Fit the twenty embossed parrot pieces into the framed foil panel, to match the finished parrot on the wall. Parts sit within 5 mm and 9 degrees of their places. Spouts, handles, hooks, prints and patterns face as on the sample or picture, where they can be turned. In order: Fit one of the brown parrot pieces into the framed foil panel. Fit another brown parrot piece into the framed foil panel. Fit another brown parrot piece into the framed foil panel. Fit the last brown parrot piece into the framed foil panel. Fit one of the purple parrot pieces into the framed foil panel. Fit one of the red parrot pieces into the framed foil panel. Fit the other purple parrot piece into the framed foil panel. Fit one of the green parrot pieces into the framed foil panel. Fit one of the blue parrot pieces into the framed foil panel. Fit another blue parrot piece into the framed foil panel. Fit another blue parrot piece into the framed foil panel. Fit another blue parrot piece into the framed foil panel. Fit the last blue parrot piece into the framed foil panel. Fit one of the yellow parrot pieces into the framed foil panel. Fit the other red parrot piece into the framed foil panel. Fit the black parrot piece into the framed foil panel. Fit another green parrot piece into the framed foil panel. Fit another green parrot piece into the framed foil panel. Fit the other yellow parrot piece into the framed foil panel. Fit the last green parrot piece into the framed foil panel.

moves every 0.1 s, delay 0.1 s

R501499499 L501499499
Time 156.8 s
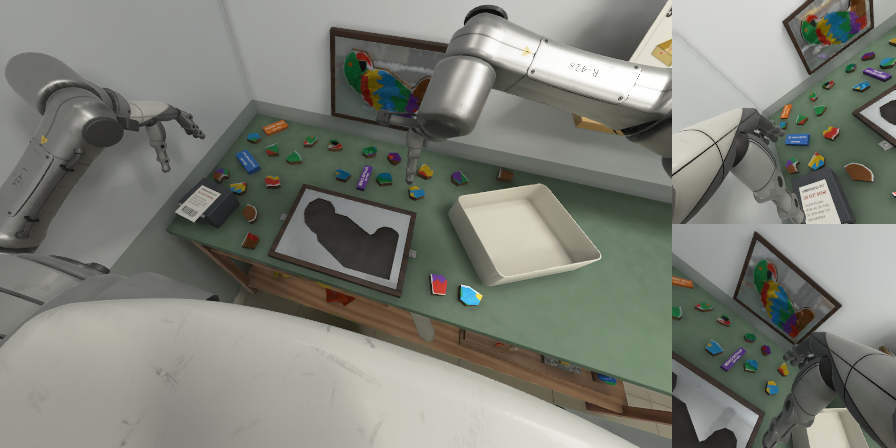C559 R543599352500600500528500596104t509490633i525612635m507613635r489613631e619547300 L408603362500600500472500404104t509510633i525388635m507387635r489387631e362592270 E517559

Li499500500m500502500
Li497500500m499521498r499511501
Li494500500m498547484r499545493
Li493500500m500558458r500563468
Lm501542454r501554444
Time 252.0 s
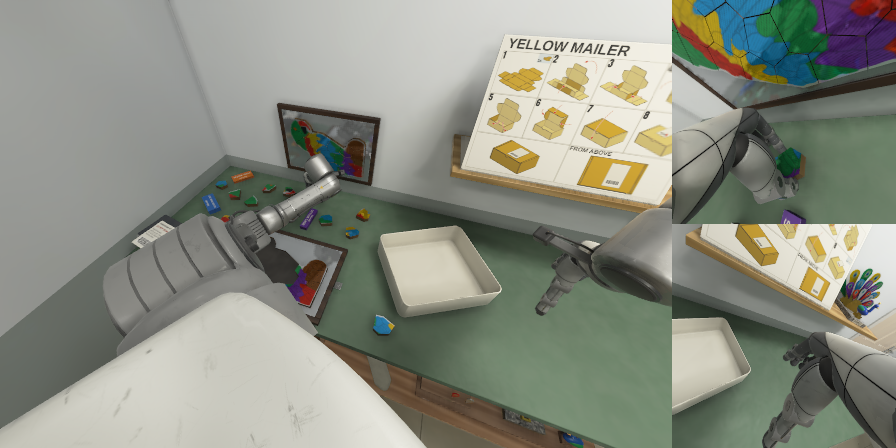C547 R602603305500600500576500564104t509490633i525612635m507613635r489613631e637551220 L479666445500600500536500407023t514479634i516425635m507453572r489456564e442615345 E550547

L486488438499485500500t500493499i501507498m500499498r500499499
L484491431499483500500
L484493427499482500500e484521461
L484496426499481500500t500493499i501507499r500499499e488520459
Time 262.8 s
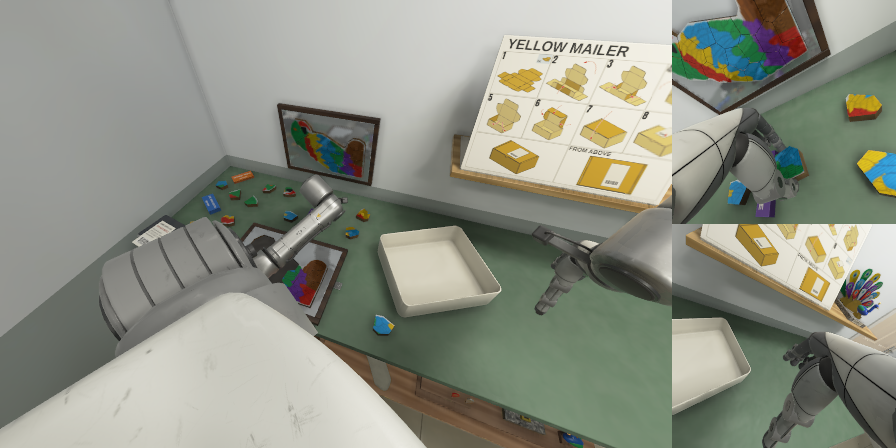C547 R601603306500600500576500564104t509490633i525612635m507613635r489613631e636551221 L488664414499600500490500400027t514480634i516421635m507452570r489455562e434632319 E550547

L489490481500538499500e445472501
L489491480500540499500e446466504
L489493480499541499500e450460508
L489494480499542499500
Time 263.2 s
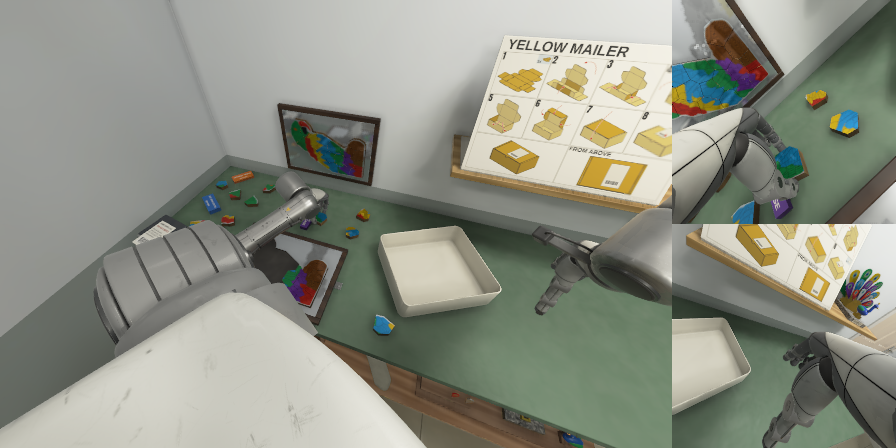C547 R602603306500600500576500564104t509490633i525612635m507613635r489613631e637551221 L485661408499600501444500417027t514480634i516421635m507452570r489455562e417623320 E550547

L489495480499541499500
L489496480500541499500e472455519
L489497480499541499500e483461520
L488497481499541499500e493469520
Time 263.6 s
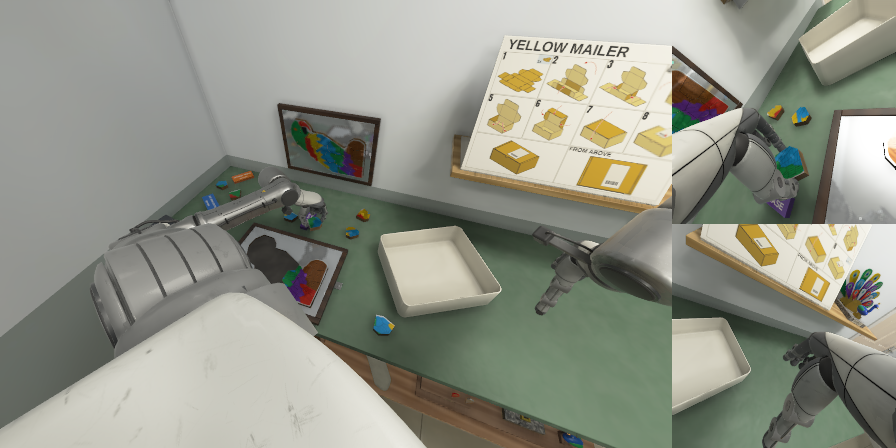C547 R602603306500600500576500564104t509490633i525612635m507613635r489613631e637551220 L480660399499600501405499470027t514480634i516421635m507452570r489455562e399601327 E550547

L488498481499542500500e500477519
L489499480499542500500
L489499480499541500500
L489498481499541500500
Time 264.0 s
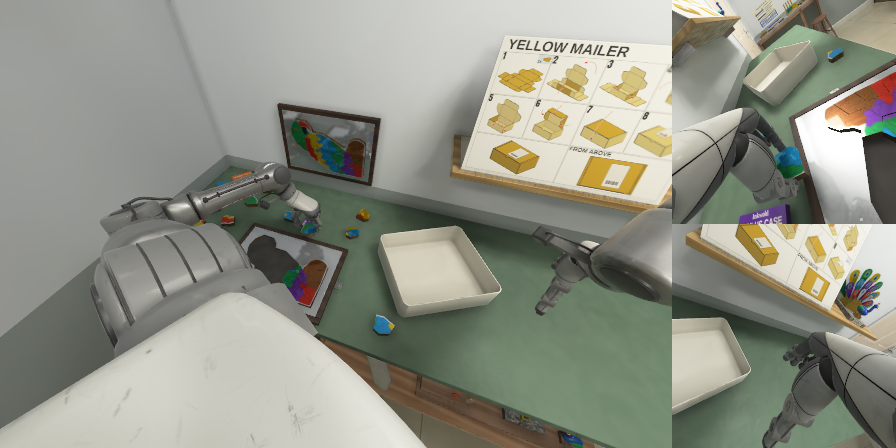C547 R602603306500600500576500564104t509490633i525612635m507613635r489613631e637551220 L476660392500600501403499523027t514480634i516421635m507452570r489455562e399594332 E550547

L489499480499542500500
L489499480499542500500
L489500480499541501500
L489500480499541501500
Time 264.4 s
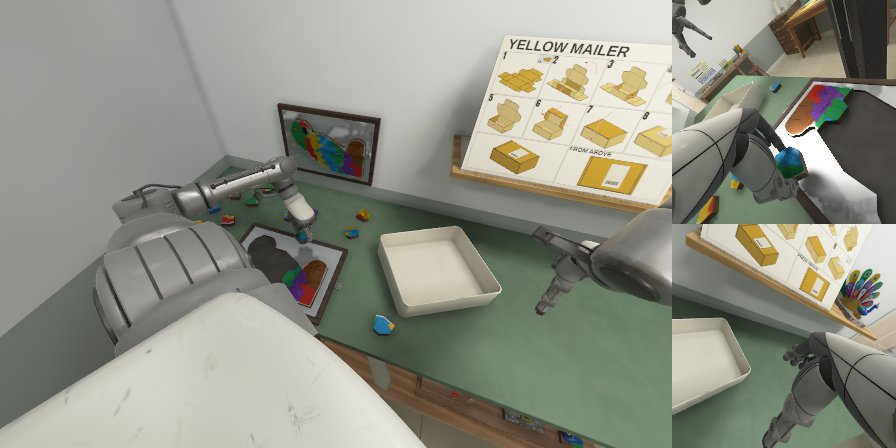C547 R602603306500600500576500564104t509490633i525612635m507613635r489613631e637551220 L471661384501600501432500574027t514480634i516421635m507452570r489455562e403591338 E550547

L489501480499542501500
L489502480499542501500
L489502481500541501500e510491513
L489502481500541501500e508483515
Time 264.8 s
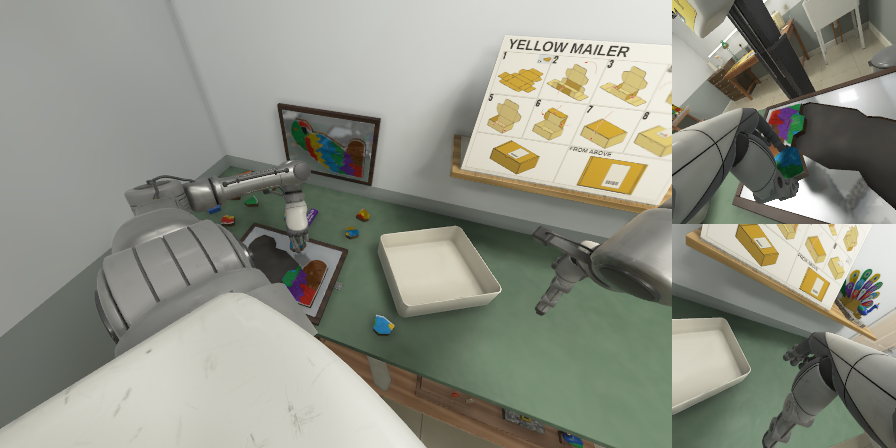C547 R602603306500600500576500564104t509490633i525612635m507613635r489613631e637551220 L467662376501600500486500599027t514480634i516421635m507452570r489455562e407589343 E550547

L489503480500540501500e507476517
L489504480500539501500e506482513
L491504483500534500500e505493507
L493505486499528500500t500493499m500500499r500499500e504495505
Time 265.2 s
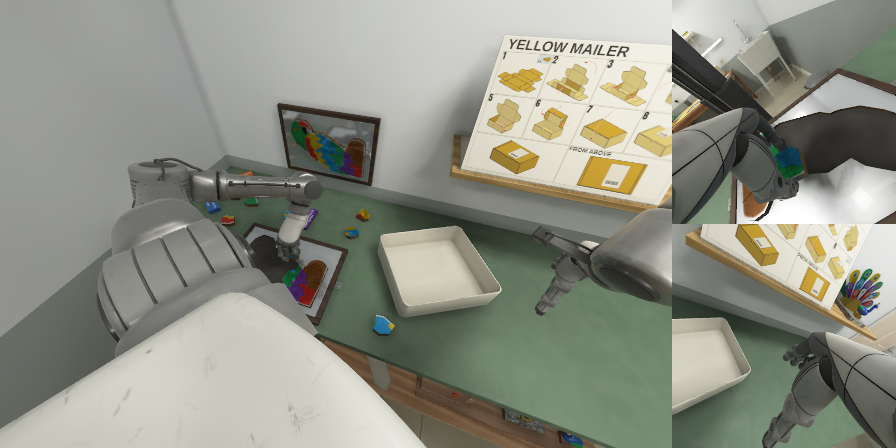C547 R602603306500600500576500564104t509490633i525612635m507613635r489613631e637551220 L462664368500600500547500588027t514480634i516421635m507452570r489455562e408580349 E550547

L494505490500520500500t500493499e506493507
L496505493500513501500t500493499e504495505
L498503496500507500500t500492499
L500501497t500492499
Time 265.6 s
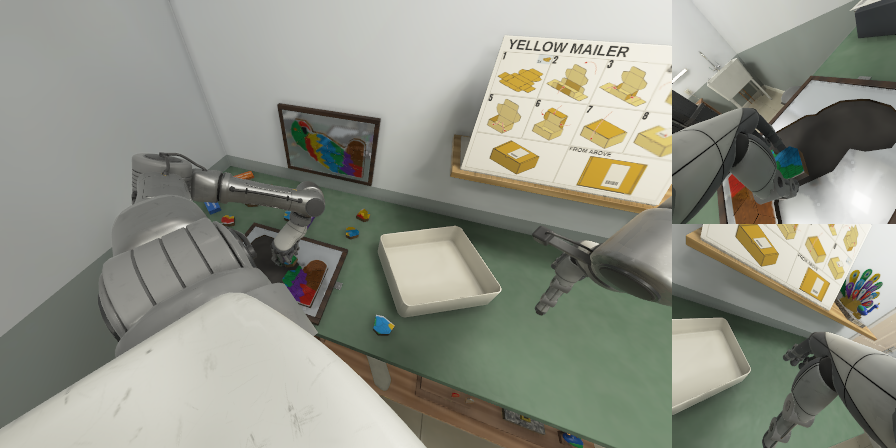C547 R602603306500600500576500564104t509490633i525612635m507613635r489613631e637551220 L460666365500600500566500575027t514480634i516421635m507452569r489454562e410577351 E550547

Lt500493499
Lt500493499
Lt500493499
Lt500492499
L499500499t500492499
L499503498t500493499
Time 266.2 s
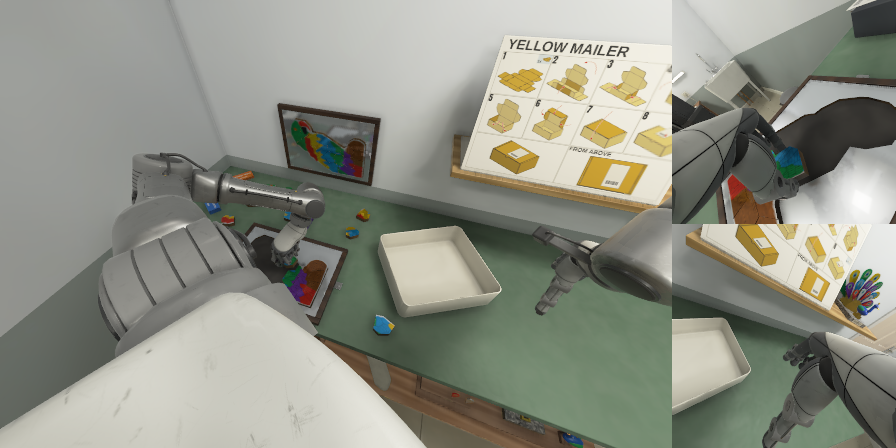C547 R602603306500600500576500564104t509490633i525612635m507613635r489613631e637551220 L460667365500600500566500575027t514480634i516421635m507452569r489454562e410577351 E550547

L498507497t500493499
L499509498t500493499
L500510498t500492499
L503507497t500492499
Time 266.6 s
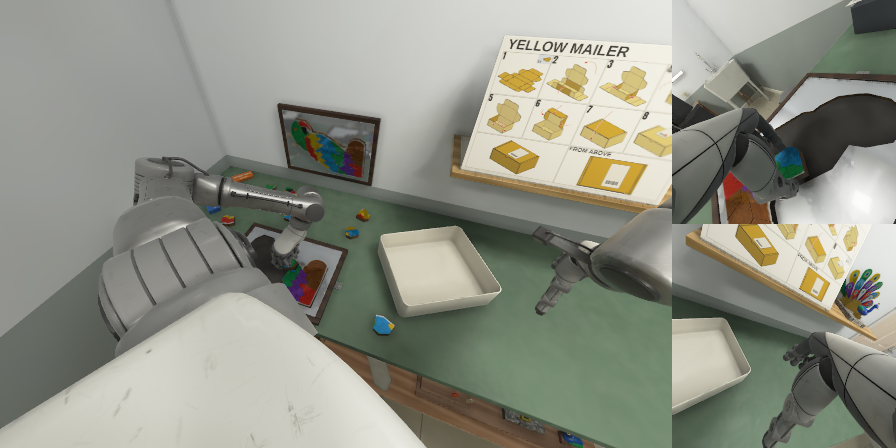C547 R602603306500600500576500564104t509490633i525612635m507613635r489613631e637551220 L460671364500600500566500575027t514480634i516421635m507452569r489454562e410580350 E550547

L505503496t500494499i501505499
L504501497t500498500i500502500
L502501498t500501500i500499500
L500501498
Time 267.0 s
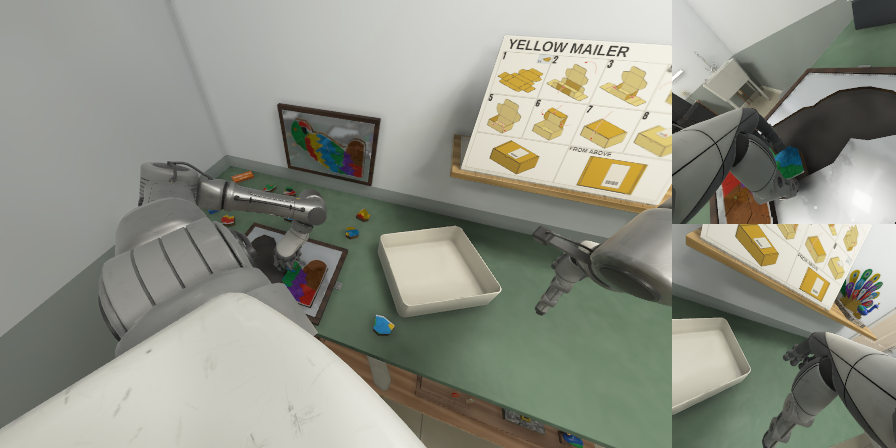C547 R602603306500600500576500564104t509490633i525612635m507613635r489613631e637551220 L461672364500600500566500575027t514479634i516420636m507452569r489454562e411582350 E550547

Lt500502500
Li500499500
Lt499504500i500497500
Lt499507500i500494500m500501503r500501503
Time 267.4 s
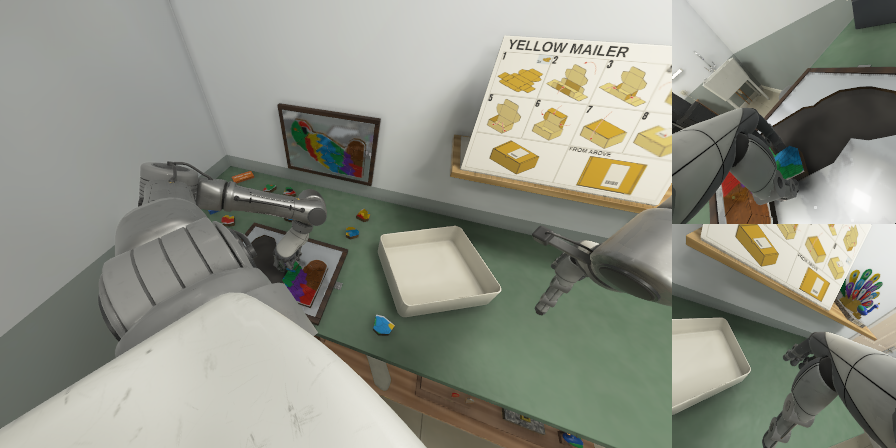C547 R602603306500600500576500564104t509490633i525612635m507613635r489613631e637551221 L461672364500600500566499575029t514480634i516418636m507452569r489454562e411582350 E550547

Lt499508500i500496500m500500506r500501505
Lt499508501m500501508r500501506
L501498498m500500507r500501505
L504490496500499501500t499505501r500501504
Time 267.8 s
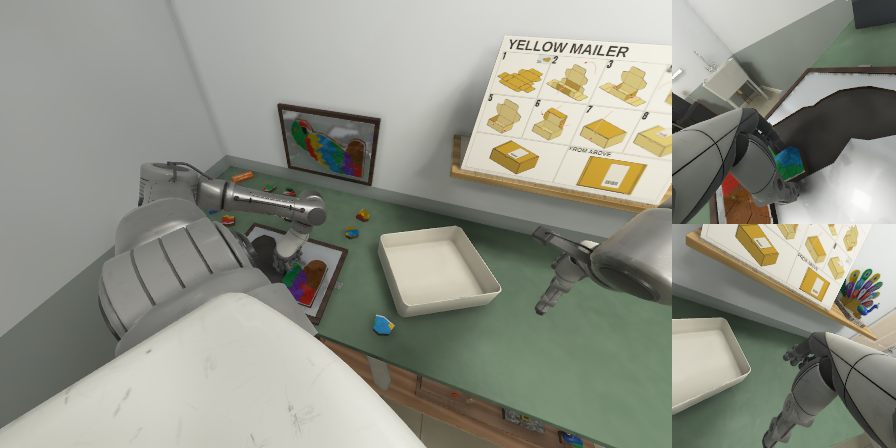C547 R602603306500600500576500564104t509490633i525612635m507613635r489613631e637551221 L462672363501600500566499575038t512487634i516414636m507453577r489456568e411582350 E550547

L508480493500498501500t499503500i500498500m500500503
L517477487500496500500t500501500i500496500
L525480480500493500500t500499500r500500501
L536485473499491500500
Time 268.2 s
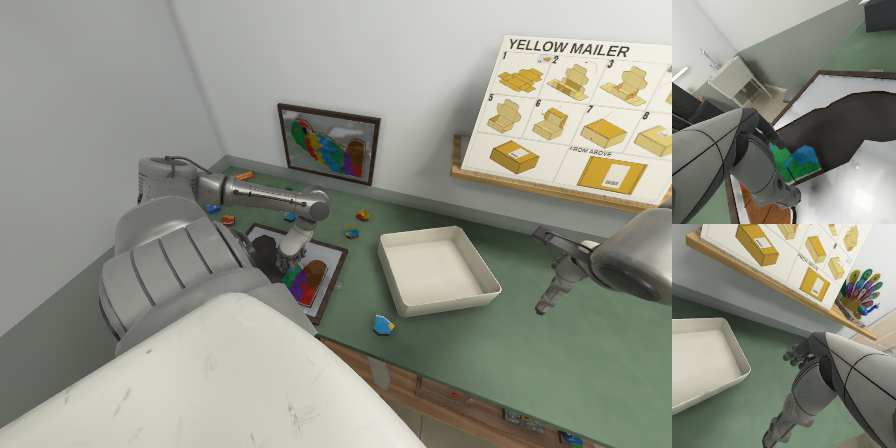C547 R602603306500600500576500564104t509490633i525612635m507613635r489613631e637551220 L468664358500600501561500579042t512490634i516411636m507453580r489456571e412580352 E550547

L544489469499489500500e523511511
L549493466500488500500e526515511
L551495464500487500500e528525506
L552498462499487499500
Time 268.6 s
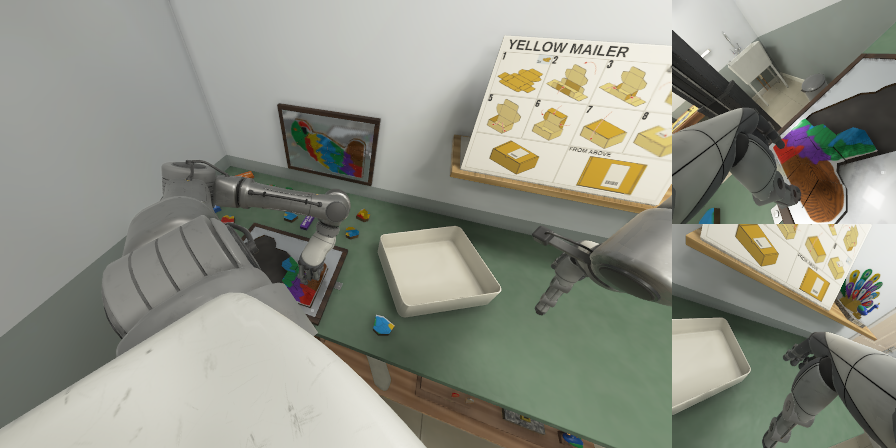C547 R602603306500600500576500564104t509490633i525612635m507613635r489613631e637551220 L485661347499600501549500587041t512488634i516410636m507453580r489456571e419584355 E550547

L552501461499487499500
L552503461500486499500
L552504461500486499500
L551506462499487499500
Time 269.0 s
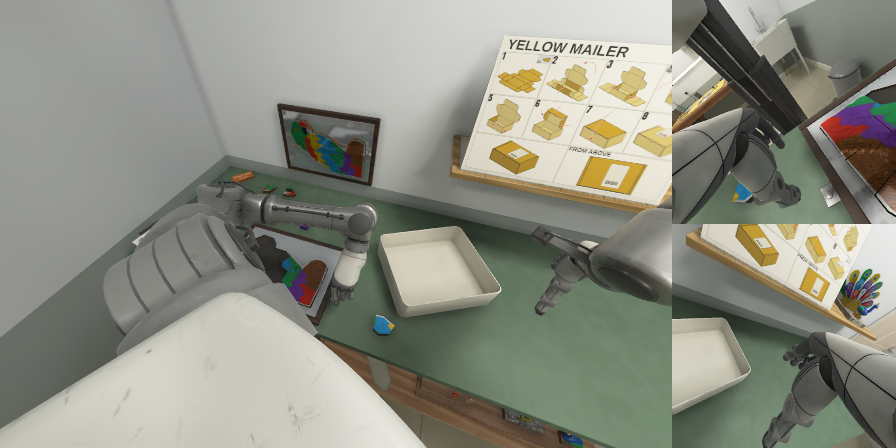C547 R602603306500600500576500564104t509490633i525612635m507613635r489613631e637551221 L509662330499600501529499596041t512488634i516410636m507453580r489456571e436602354 E550547

L550508464499488499500
L544508469500489499500
L536508473500491499500e529525487
L526508480500493499500
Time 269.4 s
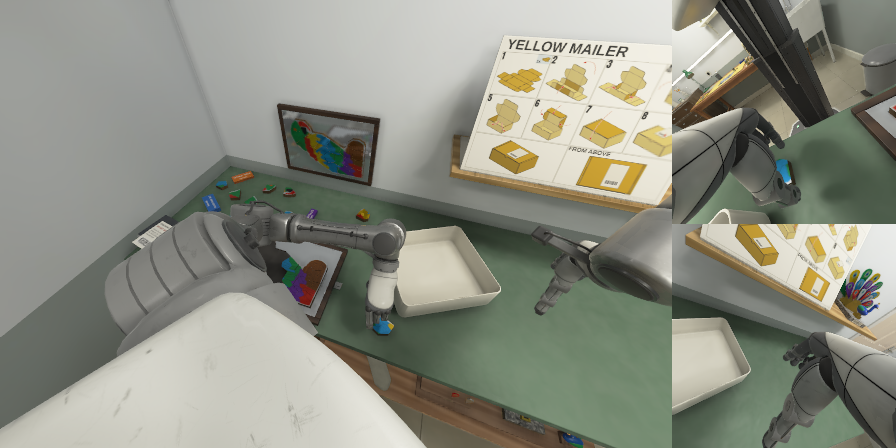C547 R601603306500600500576500564104t509490633i525612635m507613635r489613631e636551221 L528666317499600500514500599041t512488634i516410636m507453580r489456571e450613350 E550547

L517508486500495499500
L509506493
L503503497
hold
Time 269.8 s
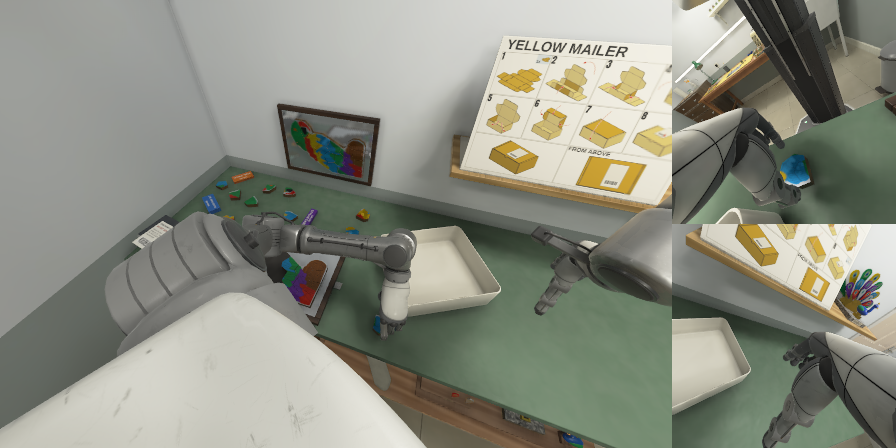C547 R601603306500600500576500564104t509490633i525612635m507613635r489613631e636551221 L533668313499600500509500600041t512488634i516410636m507453580r489456571e453617347 E550547

hold
hold
L499503499
L499507500
L500511500500501500500
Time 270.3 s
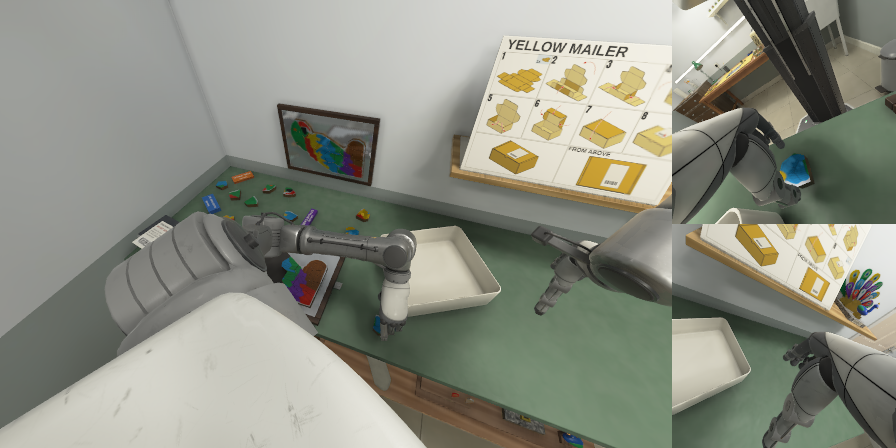C547 R601603306500600500576500564104t509490633i525612635m507613635r489613631e636551221 L533669313500600500510500600041t512488634i516410636m507453580r489456571e453617347 E550547

L500513500t500502500i500501500
L500511499t500498500i500505500
L499507498t501495500i500508500
Lt501492500i500510500
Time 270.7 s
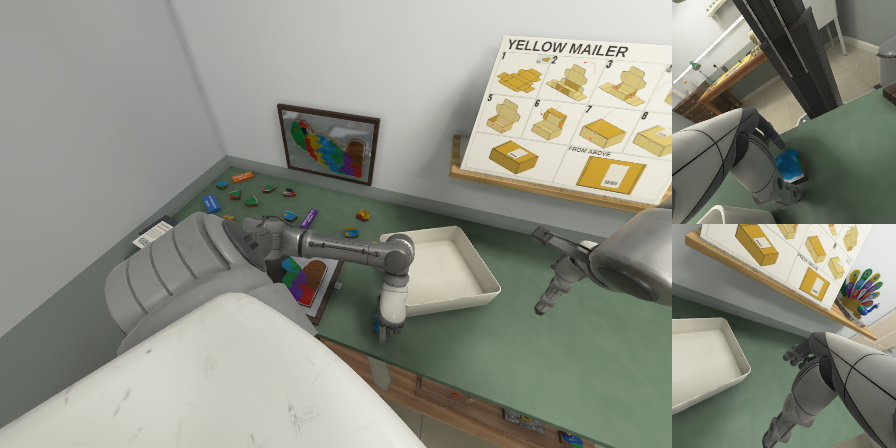C547 R601603306500600500576500564104t509490633i525612635m507613635r489613631e636551221 L533674314500600500510500599041t512489635i516412636m507453580r489456571e453619346 E550547

Lt501493500i500505500
L500499499t501493500i500506500
Lt499503499i500504499
Lt499499499i501508499m500500498r500500498
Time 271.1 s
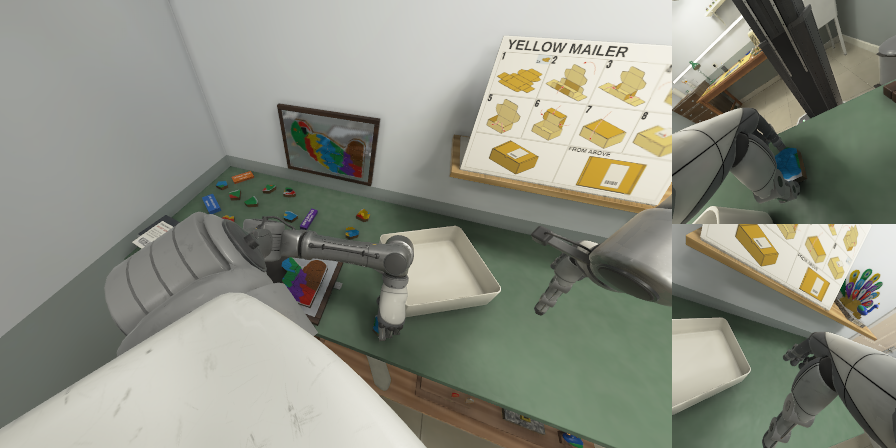C547 R601603306500600500576500564104t509490633i525612635m507613635r489613631e636551221 L533675314500600500510500599030t513482635i516419636m507453580r489456571e453619346 E550547

Lt499497499i501509499m500500496r500500497
L500498499t501492499r500500497
L500493499t500491499i500507499m500500497r500500497
L499488499t501490499m500500497r500500497
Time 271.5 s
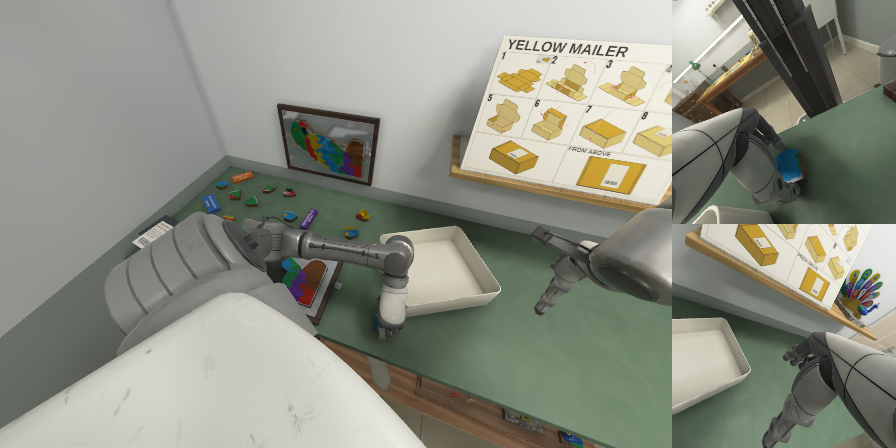C547 R601603306500600500576500564104t509490633i525612635m507613635r489613631e636551221 L533675314500600500510500599031t513485634i516423636m507453577r489456569e453619346 E550547

L500482499500497500500t501492500i501508499m500500497r500500497
L501478498500493500500t501493500m500500497r500500497
L502475498500488500500m500500497r500499497
L502474497500482500500
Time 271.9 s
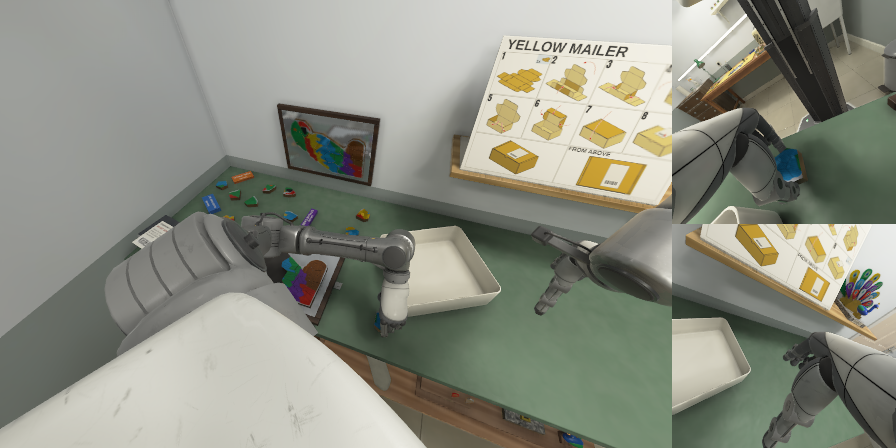C547 R601603306500600500576500564104t509490633i525612635m507613635r489613631e636551221 L533668313500600500506500600030t513484634i516422636m507453573r490456565e452617347 E550547

L504473496500475500500t501492499m500499498r500499498e484503494
L505472495500470500500e482506490
L505473495500471500500
L504475496500475500500
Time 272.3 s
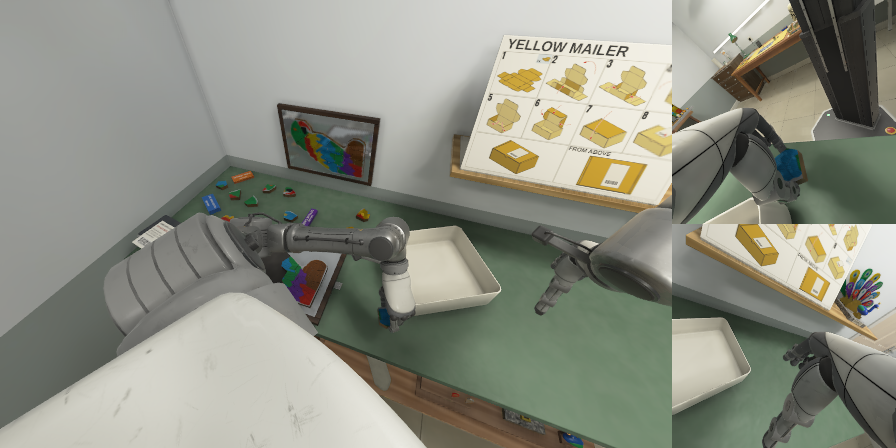C547 R601603306500600500576500564104t509490633i525612635m507613635r489613631e636551221 L535655312500600500467500594031t513484634i517423636m507452570r489455562e444617345 E550547

L503478496500481500500
L502481497500487499500
L501488498
L500494498500498500500
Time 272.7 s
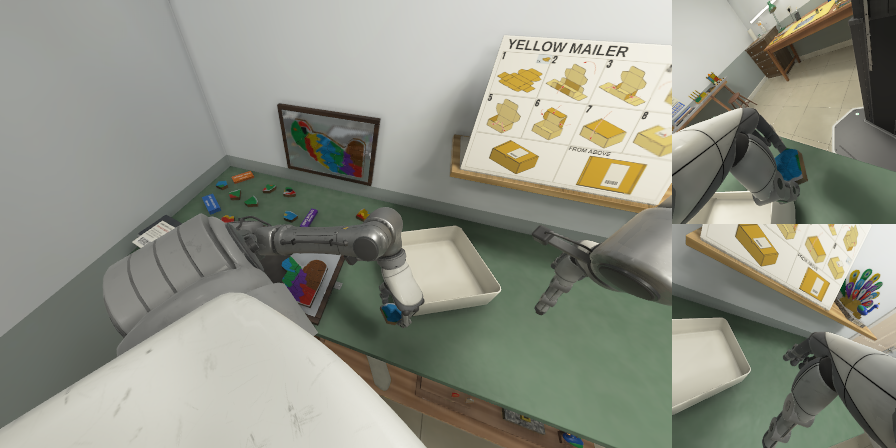C547 R602603306500600500576500564104t509490633i525612635m507613635r489613631e636551221 L536647311500600500445500583031t513484634i517423636m507452570r489455562e441618343 E550547

hold
L500498499
hold
L499499499
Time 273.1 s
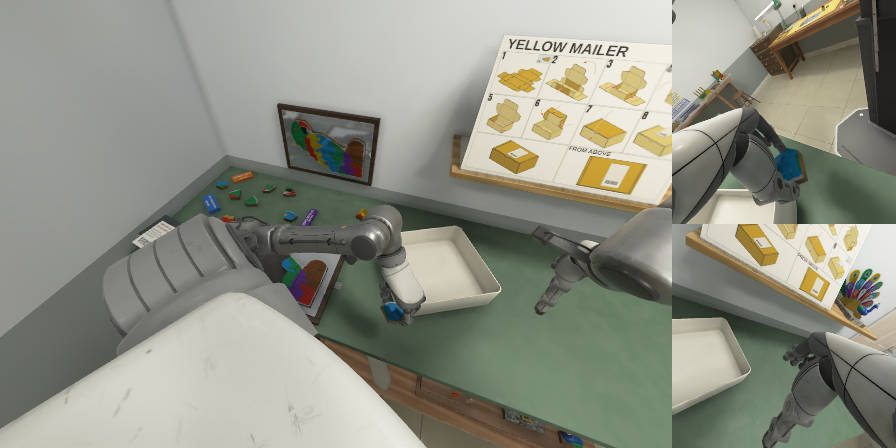C547 R602603306500600500576500564104t509490633i525612635m507613635r489613631e636551221 L536646311500600500444500583031t513484634i517423636m507452570r489455562e442618343 E550547

hold
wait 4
B499503501
B496510505
L499500499 B492520510
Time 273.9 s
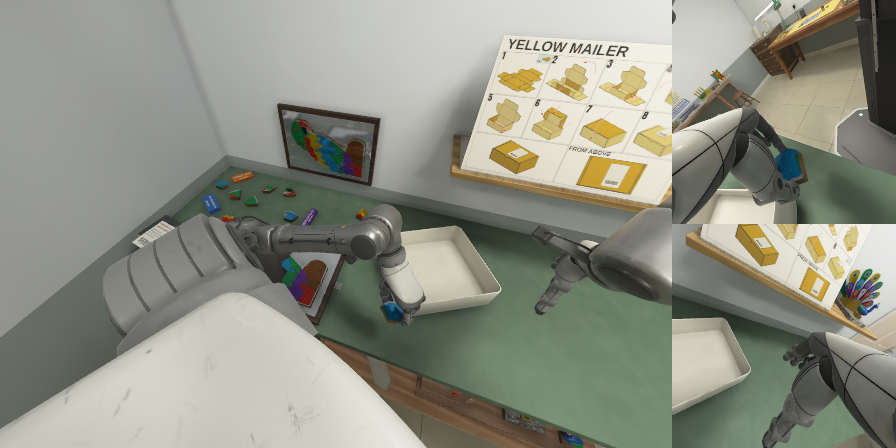C547 R601603306500600500576500564104t509490633i525612635m507613635r489613631e636551221 L536646311500600500444500583031t513484634i517423636m507452570r489455562e441617344 E550547

B488531515
B484541520
B480549524
B477556527
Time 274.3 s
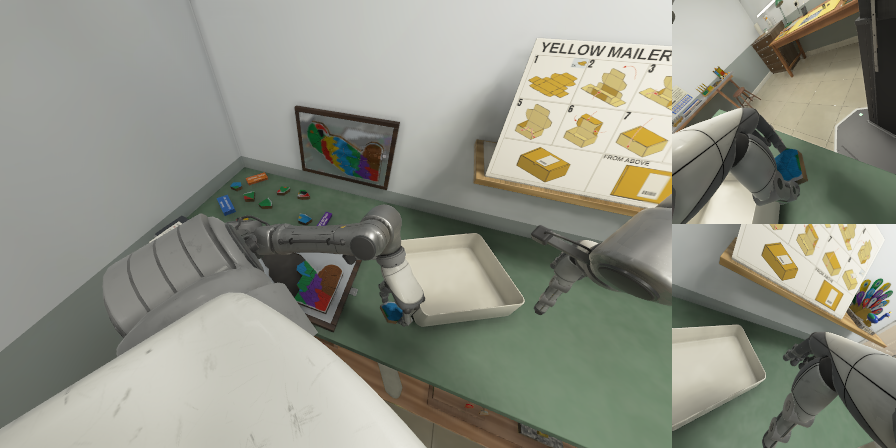C547 R601603306500600500576500565104t509490633i525612635m507613635r489613631e632551224 L535646311500600500444500583031t513484634i517423636m507452570r489455562e436617345 E550547

B475560529
B475562530
B474563531
B475561530
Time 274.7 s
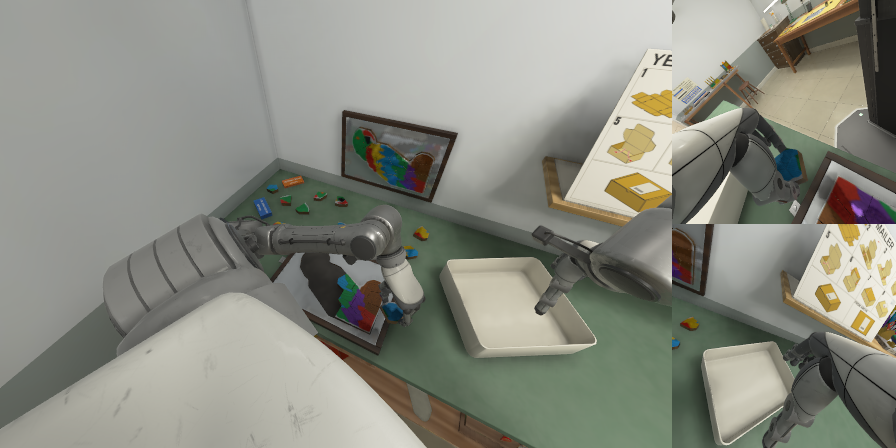C547 R601603306500600500576500564104t509490633i525612635m507613635r489613631e633551224 L536646311500600500444500583031t513484634i517423636m507452570r489455562e437618345 E550547

B476558528
B479552526
B482545522
B485536518
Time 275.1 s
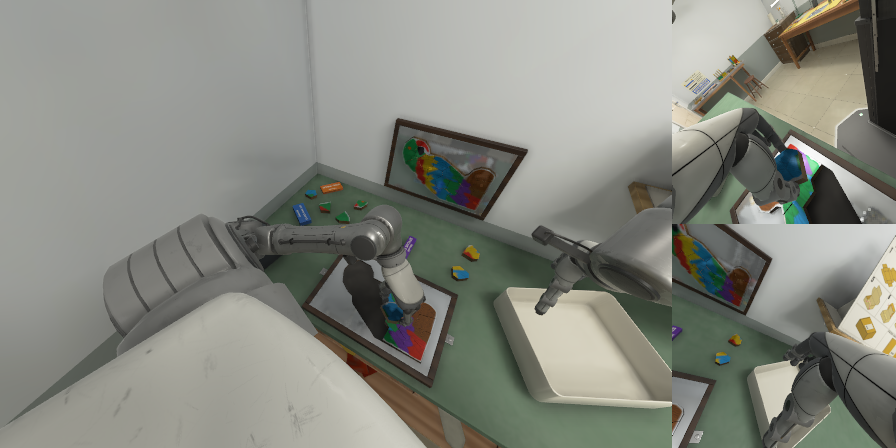C547 R602603305500600499576500564104t509490633i525612635m507613635r489613631e636551222 L537646311500600500444501583031t513484634i517423636m507452570r489455562e440618343 E550547

B489526513
B494515508
Lt503492499i500508498m500500499r500499500
Lt503492499
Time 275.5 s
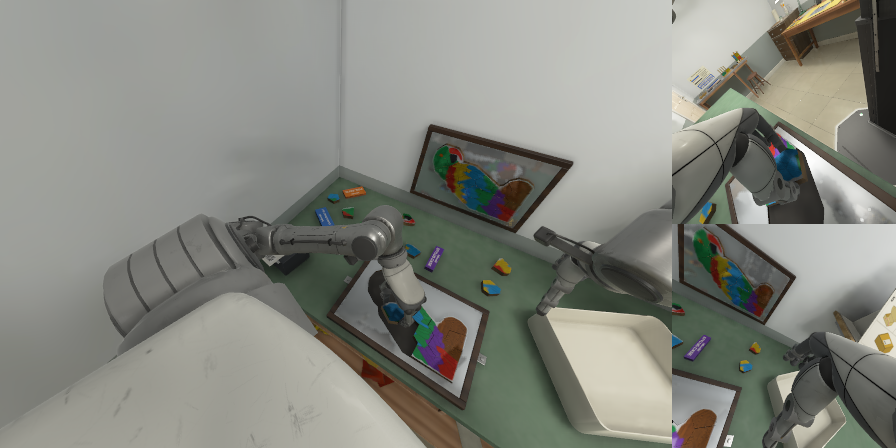C547 R602603305500600499577500564104t509490633i525612635m507613635r489613631e638551219 L537646311500600500444501583031t513484634i517423636m507452570r489455562e444618343 E550547

Lt503492499
Lt503492500i501507499
Lt503492500
Lt503492500
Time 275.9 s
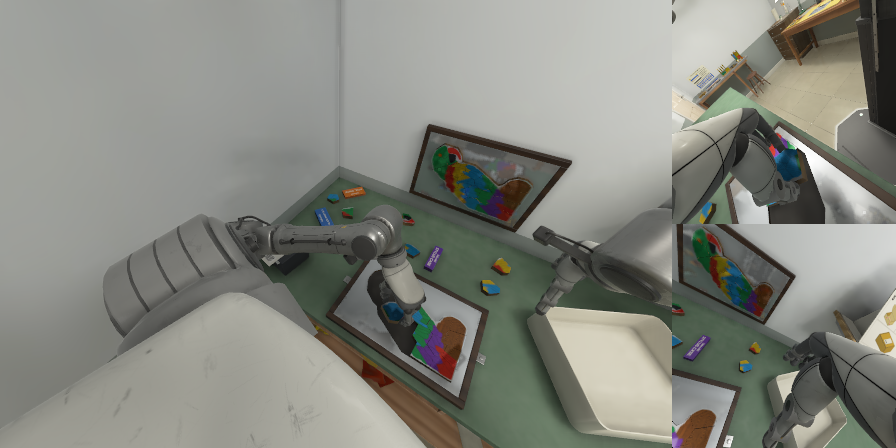C547 R601603306500600500576500564104t509490633i525612635m507613635r489613631e636551221 L536646311500600500444500583031t513484634i516423635m507452569r489454562e441617344 E550547

Lt503492500
Lt503492499
Lt503492499
Lt503493499
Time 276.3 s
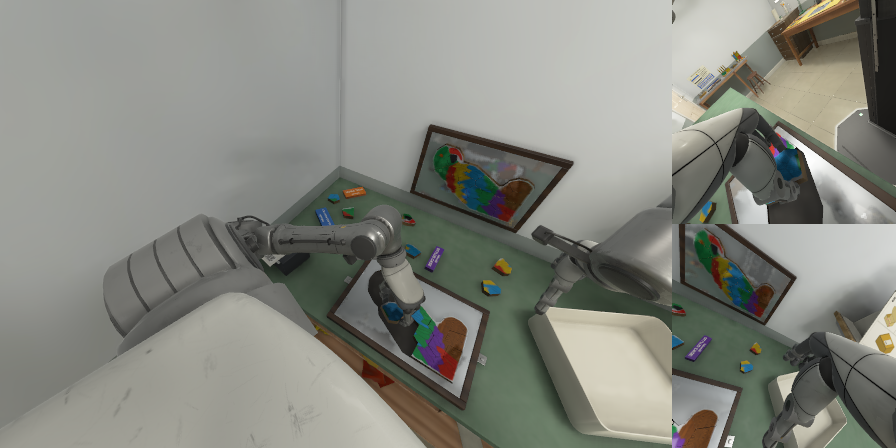C547 R602603306500600500576500564104t509490633i525612635m507613635r489613631e636551221 L536646311500600500444500583030t513484634i516422636m507452569r489454562e441618343 E550547

Lt503493500i501508499
L501501500500498500500t503493500
L504503502500495500500t503492500
L508505505501489500500t503492499
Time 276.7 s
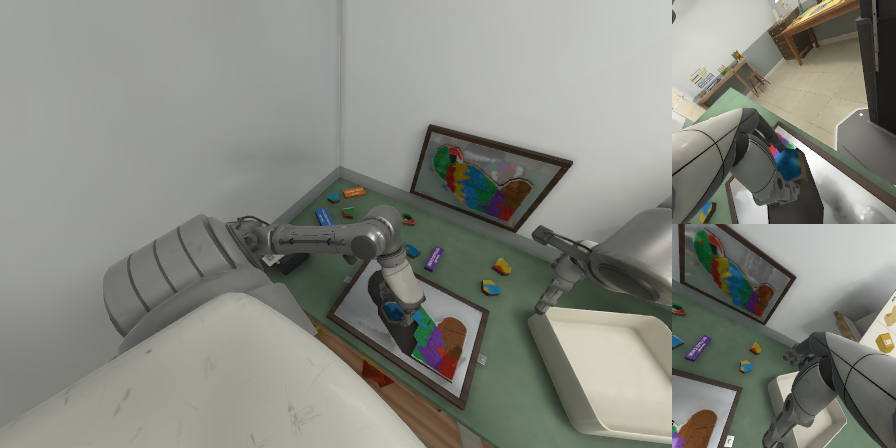C547 R602603306500600500576500564104t509490633i525612635m507613635r489613631e636551221 L537646311500600500442500582031t513484634i516422636m507452569r489454562e442618343 E550547

L512506508501482500500t503492499
L517507510500475500500t503493499
L520508511500469499500t503493499e504524473
L519509510501465499500t503493499e505529464
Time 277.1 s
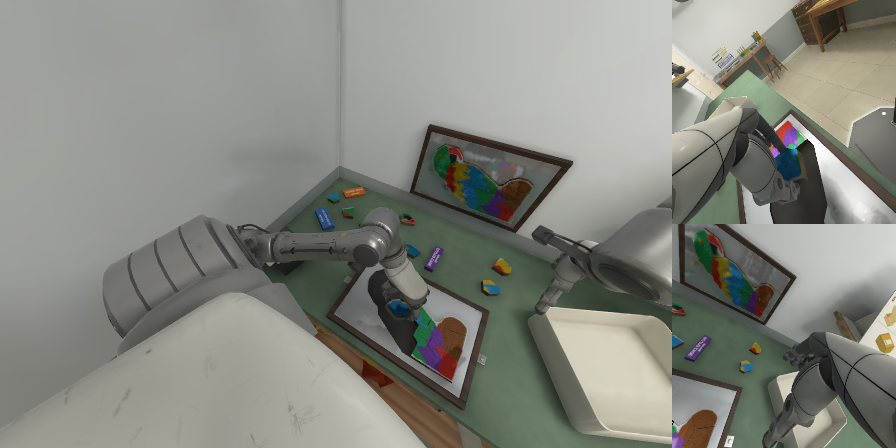C547 R602603306500600500576500564104t509490633i525612635m507613635r489613631e636551221 L542650316499600499421500562030t513484634i516422636m507452569r489454562e442625335 E550547

L518509507501463499500t503492500e509531458
L516509503501462500500t503492500e512532452
L513510499501461500500t503492500
L509510495502461500500t503493499
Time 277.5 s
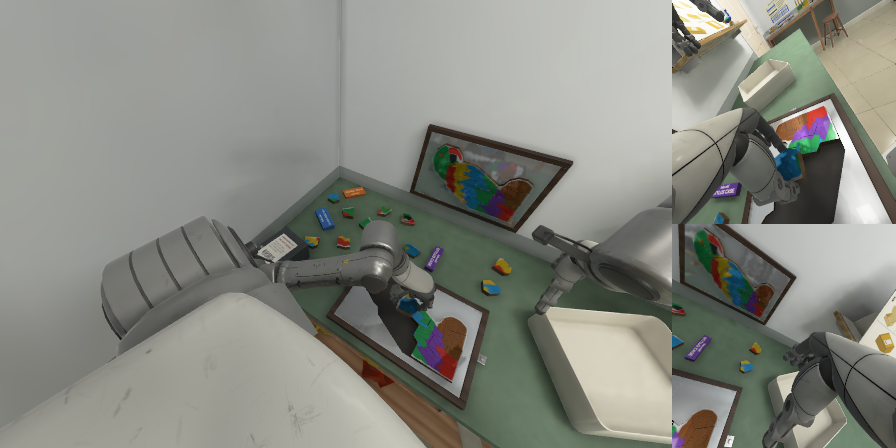C547 R602603306500600500576500564104t509490633i525612635m507613635r489613631e636551221 L550654319499600499401500513030t513484634i516422636m507452569r489454562e446638316 E550547

L506511491502461500500t503493499
L502510488501461499500t503493499
L499511484501461500500t502492500e516515438
L496511480501462501500e511508458
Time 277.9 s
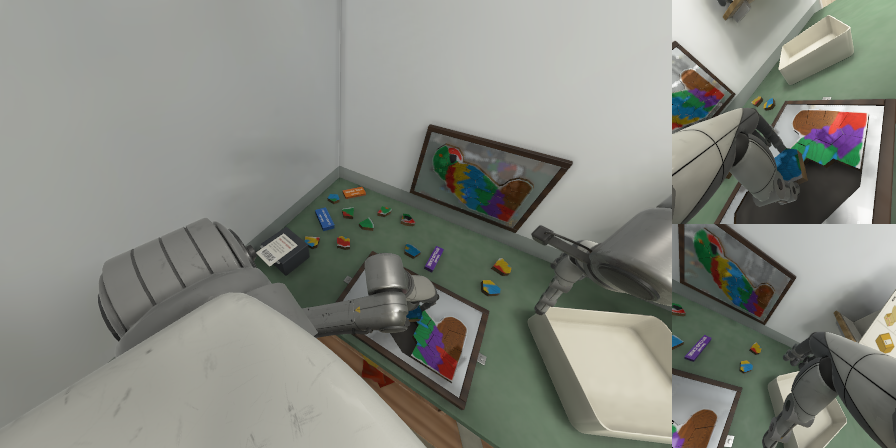C547 R602603306500600500576500564104t509490633i525612635m507613635r489613631e636551221 L552658316500600499407500464031t513484634i516422636m507452569r489454562e450645296 E550547

L494511477501463500500e508504476
L492510478501468500500e505502488
L492510479501473500500t503493499e506501493
L493508483501479500500e506500492
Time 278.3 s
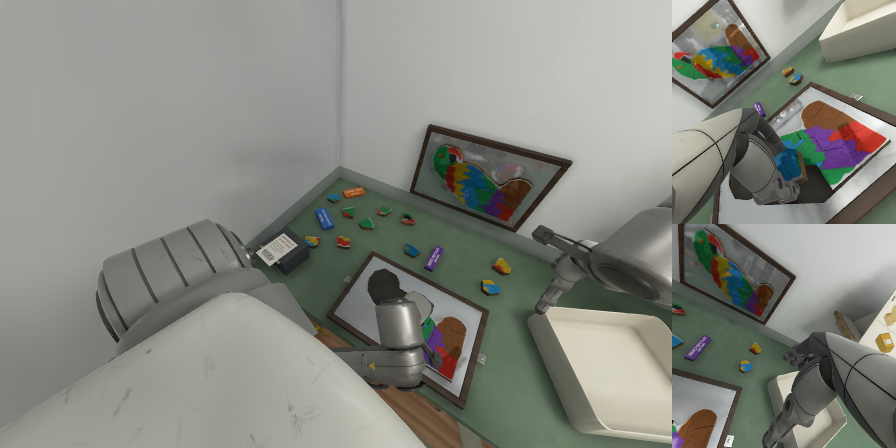C547 R602603306500600500576500564104t509490633i525612635m507613635r489613631e636551221 L550663308500600499437500422030t513484634i516422636m507452569r489454562e453647284 E550547

L494507488500486501500
L496505493500492501500
L498503496
hold
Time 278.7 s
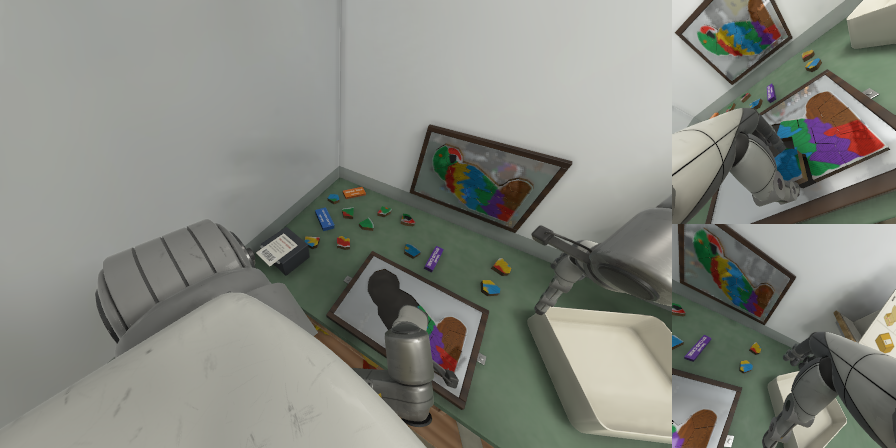C547 R602603306500600500576500564104t509490633i525612635m507613635r489613631e636551221 L547667303500600500457500410031t513484634i516422636m507452569r489454562e454648279 E550547

hold
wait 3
L499499500
L499499501
hold
